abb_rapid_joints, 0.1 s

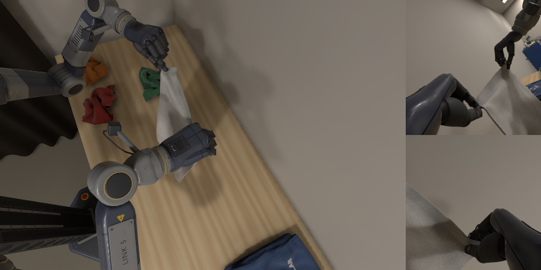R joints 43 81 -65 115 33 -77 55, 564 -125 478, 52 7 -85, 84 11 53, 0, tips 15 37 126, 22 51 126, 3 52 126, -12 47 121, -28 49 109. L joints 32 53 -20 86 90 -79 -42, 567 130 479, 32 -63 -71, -32 63 -70, 0, tips 16 -39 126, 16 -54 126, 7 -45 63, -10 -43 56, -22 -42 51. Torso joints 722. Base. Camera 436 -278 950, 27 32 -91, 88 -46 10
T_ROB_R: MoveAbsJ [43.3,80.6,-65.4,115.1,33.1,-77.1,55.1], vmax, fine, tool0;
T_ROB_R: g_MoveTo 0.0;
T_ROB_R: Set_thumb [15.1,37.4,125.7];
T_ROB_R: Set_index [22.0,50.7,125.7];
T_ROB_R: Set_middle [3.3,51.6,125.9];
T_ROB_R: Set_ring [-12.5,47.2,121.4];
T_ROB_R: Set_little [-28.0,49.5,108.7];
T_ROB_L: MoveAbsJ [31.9,52.7,-20.3,85.9,89.7,-79.1,-41.7], vmax, fine, tool0;
T_ROB_L: g_MoveTo 0.0;
T_ROB_L: Set_thumb [16.4,-39.0,125.6];
T_ROB_L: Set_index [16.2,-54.0,126.3];
T_ROB_L: Set_middle [6.6,-45.1,62.6];
T_ROB_L: Set_ring [-10.0,-42.5,56.0];
T_ROB_L: Set_little [-21.8,-41.6,51.1];
Set_torso [721.5];
Set_base [0.0,0.0,0.0];

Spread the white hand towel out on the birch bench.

T_ROB_R: MoveAbsJ [43.5,80.9,-65.1,116.2,33.2,-77.9,55.4], vmax, fine, tool0;
T_ROB_R: Set_thumb [15.7,54.2,120.1];
T_ROB_R: Set_index [20.6,42.6,122.7];
T_ROB_R: Set_middle [4.4,47.6,123.5];
T_ROB_R: Set_ring [-12.5,47.3,121.3];
T_ROB_R: Set_little [-27.9,49.4,108.7];
T_ROB_L: MoveAbsJ [32.4,52.4,-20.1,87.2,89.8,-79.5,-41.0], vmax, fine, tool0;
T_ROB_L: Set_thumb [16.2,-54.8,120.1];
T_ROB_L: Set_index [18.7,-38.2,120.6];
Set_base [32.5,-9.7,0.0];
